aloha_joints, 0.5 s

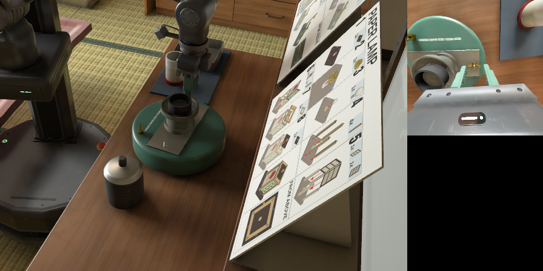R joints -71 49 60 0 71 -2, 321 565 115, 0 -1 -100, -96 29 0, 39. Torso joints 364. Camera 1293 582 849, -74 2 -68, -2 100 5
[-1.245, 0.859, 1.043, -0.005, 1.243, -0.026, 0.36, 0.364]

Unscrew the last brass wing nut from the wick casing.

[-1.240, 0.872, 1.017, -0.004, 1.256, 0.030, 0.36, 0.364]
